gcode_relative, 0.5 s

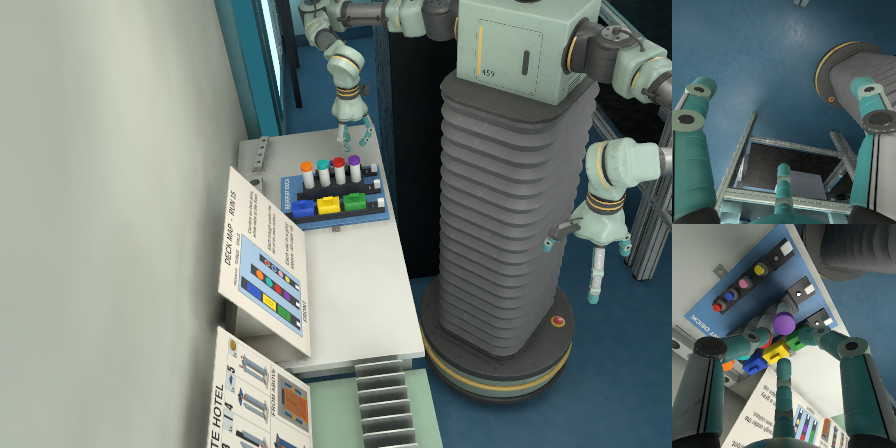R 302 -338 190, 2 -1 -100, 35 94 -1, 36, tips 0 -26 146, 23 13 146, -23 13 147. L 455 382 272, 0 0 -100, 0 -100 0, 142, tips 0 82 147, 71 -41 147, -71 -41 147. Base. Camera 1297 593 1136, -51 -53 -67, -65 75 -11

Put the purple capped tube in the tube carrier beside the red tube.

T1 G91 G1 X-0.3 Y-0.2 Z55.7 A0.0 B0.0 C0.0 S37.7
T1 M100 (thumb) 0.0 -0.9 0.0
